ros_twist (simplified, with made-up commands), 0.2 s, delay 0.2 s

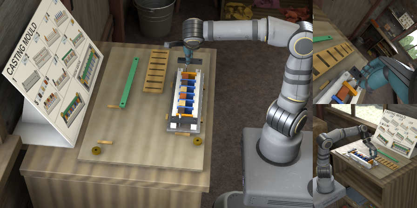R 379 -175 101, 0 -1 -100, -1 -100 1, 13, tips 13 25 104, 19 51 105, 5 51 105. Base. Camera 360 1114 1112, 7 -72 -69, -100 -9 -1

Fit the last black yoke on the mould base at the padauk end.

twist: {linear: {x: 0.002, y: 0.001, z: 0.000}, angular: {x: 0.00, y: 0.00, z: 0.00}}
gripper: {position: 0.000}
thumb: {thumb_x: 0.000, thumb_y: 0.000, thumb_z: 0.000}
index: {index_x: 0.000, index_y: 0.000, index_z: 0.000}
middle: {middle_x: 0.000, middle_y: 0.000, middle_z: 0.000}
cmd_vel: {linear: {x: 0.000, y: 0.000}, angular: {z: 0.00}}
